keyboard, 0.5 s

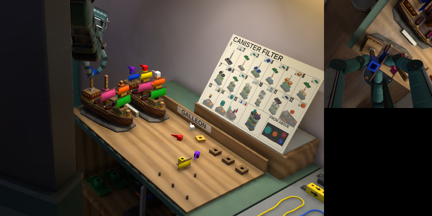R -225 713 1593, 13 99 6, 76 -6 -65, 29, tips 0 -26 153, 19 11 152, -18 10 152. Base. Camera 1705, 3 48 88, 100 -6 0

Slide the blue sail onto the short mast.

> f22 i2 q1 x15
